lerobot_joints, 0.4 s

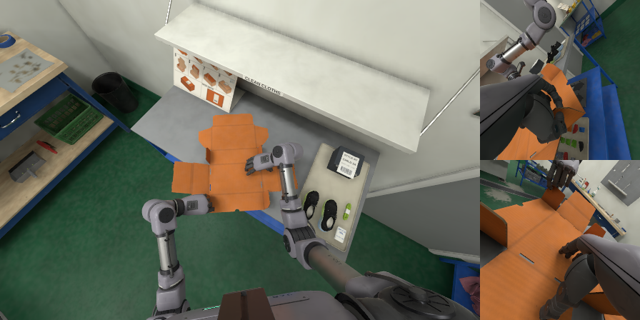R joints 10 -4 96 35 -100 -78, 440 -138 15, 1 3 -100, 6 100 3, 96, tips 15 -12 122, 26 106 124, 5 106 125, -16 106 121, -39 101 104. L joints -16 0 127 49 -99 -85, 302 128 52, 19 -18 -96, 11 98 -17, 0, tips 15 -38 109, 21 -52 109, 5 -44 67, -11 -40 59, -27 -38 53. Torso joints 551. Base. Head -8 69. Camera 216 -8 788, 36 -5 -93, -14 -99 0
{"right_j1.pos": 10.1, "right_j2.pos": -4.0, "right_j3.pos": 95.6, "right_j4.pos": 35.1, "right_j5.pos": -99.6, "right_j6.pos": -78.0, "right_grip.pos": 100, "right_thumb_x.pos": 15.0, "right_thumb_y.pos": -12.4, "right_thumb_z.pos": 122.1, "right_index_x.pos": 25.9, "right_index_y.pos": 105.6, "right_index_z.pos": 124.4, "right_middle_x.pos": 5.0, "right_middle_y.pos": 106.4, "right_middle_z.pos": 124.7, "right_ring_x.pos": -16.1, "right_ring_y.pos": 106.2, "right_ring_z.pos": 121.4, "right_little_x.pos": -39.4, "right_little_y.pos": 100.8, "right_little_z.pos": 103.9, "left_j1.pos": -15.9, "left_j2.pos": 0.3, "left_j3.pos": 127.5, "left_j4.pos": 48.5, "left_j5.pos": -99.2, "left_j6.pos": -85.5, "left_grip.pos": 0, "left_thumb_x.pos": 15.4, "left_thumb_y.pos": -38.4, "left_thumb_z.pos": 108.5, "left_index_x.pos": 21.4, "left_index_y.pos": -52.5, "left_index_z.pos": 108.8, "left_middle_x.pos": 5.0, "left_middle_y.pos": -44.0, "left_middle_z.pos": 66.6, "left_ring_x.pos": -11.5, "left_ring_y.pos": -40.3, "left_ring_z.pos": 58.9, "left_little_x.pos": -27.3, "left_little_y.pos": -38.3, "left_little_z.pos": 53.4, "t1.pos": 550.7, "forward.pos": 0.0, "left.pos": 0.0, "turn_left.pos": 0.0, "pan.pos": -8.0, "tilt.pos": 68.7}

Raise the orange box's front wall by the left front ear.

{"right_j1.pos": 9.9, "right_j2.pos": -4.9, "right_j3.pos": 93.7, "right_j4.pos": 32.4, "right_j5.pos": -98.3, "right_j6.pos": -78.4, "right_grip.pos": 92, "right_thumb_x.pos": 14.8, "right_thumb_y.pos": -7.4, "right_thumb_z.pos": 123.2, "right_index_x.pos": 25.6, "right_index_y.pos": 105.6, "right_index_z.pos": 124.6, "right_middle_x.pos": 5.0, "right_middle_y.pos": 98.4, "right_middle_z.pos": 128.6, "right_ring_x.pos": -16.2, "right_ring_y.pos": 106.4, "right_ring_z.pos": 121.4, "right_little_x.pos": -39.7, "right_little_y.pos": 101.7, "right_little_z.pos": 103.5, "left_j1.pos": -15.8, "left_j2.pos": 0.1, "left_j3.pos": 127.5, "left_j4.pos": 48.4, "left_j5.pos": -99.7, "left_j6.pos": -85.8, "left_grip.pos": 0, "left_thumb_x.pos": 18.5, "left_thumb_y.pos": -57.4, "left_thumb_z.pos": 96.4, "left_index_x.pos": 20.4, "left_index_y.pos": -35.3, "left_index_z.pos": 96.2, "left_middle_x.pos": 5.0, "left_middle_y.pos": -44.0, "left_middle_z.pos": 63.0, "left_ring_x.pos": -11.5, "left_ring_y.pos": -41.3, "left_ring_z.pos": 57.2, "left_little_x.pos": -27.2, "left_little_y.pos": -38.8, "left_little_z.pos": 51.9, "t1.pos": 549.5, "forward.pos": 0.0, "left.pos": 0.0, "turn_left.pos": 0.0, "pan.pos": -7.9, "tilt.pos": 68.7}
